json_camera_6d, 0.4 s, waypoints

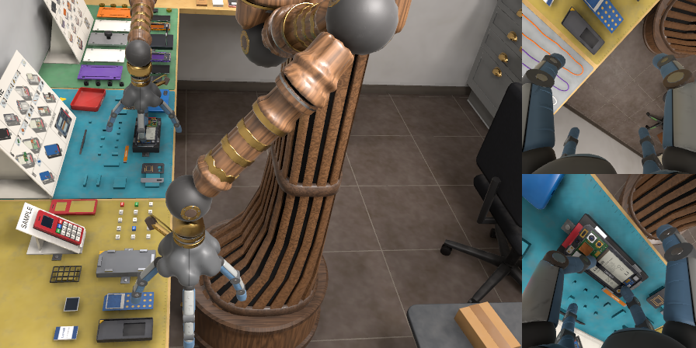R -399 -155 1786, -8 76 64, 10 65 -75, 73, tips 0 -45 178, 116 0 177, 0 48 179, -115 0 177. L -151 257 1103, -8 76 64, -9 -65 75, 195, tips 0 110 179, 110 0 179, 0 -110 179, -110 0 179. Base. Camera 1937, 9 -76 -64
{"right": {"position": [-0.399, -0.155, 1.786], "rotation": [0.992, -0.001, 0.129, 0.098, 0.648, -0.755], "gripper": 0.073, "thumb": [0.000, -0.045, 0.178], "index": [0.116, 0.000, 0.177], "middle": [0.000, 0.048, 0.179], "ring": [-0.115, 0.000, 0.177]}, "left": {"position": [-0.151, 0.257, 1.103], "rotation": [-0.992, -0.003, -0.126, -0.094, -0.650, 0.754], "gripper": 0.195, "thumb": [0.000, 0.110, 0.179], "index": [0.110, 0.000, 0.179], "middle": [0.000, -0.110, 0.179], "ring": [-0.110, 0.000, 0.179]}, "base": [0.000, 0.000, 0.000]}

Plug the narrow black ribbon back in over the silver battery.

{"right": {"position": [-0.399, -0.150, 1.791], "rotation": [0.992, 0.000, 0.130, 0.099, 0.648, -0.755], "gripper": 0.058, "thumb": [0.000, -0.031, 0.173], "index": [0.115, 0.000, 0.177], "middle": [0.000, 0.026, 0.171], "ring": [-0.116, 0.000, 0.177]}, "left": {"position": [-0.151, 0.257, 1.103], "rotation": [-0.992, -0.003, -0.127, -0.095, -0.649, 0.755], "gripper": 0.195, "thumb": [0.000, 0.110, 0.179], "index": [0.110, 0.000, 0.179], "middle": [0.000, -0.110, 0.179], "ring": [-0.110, 0.000, 0.179]}, "base": [0.000, 0.000, 0.000]}
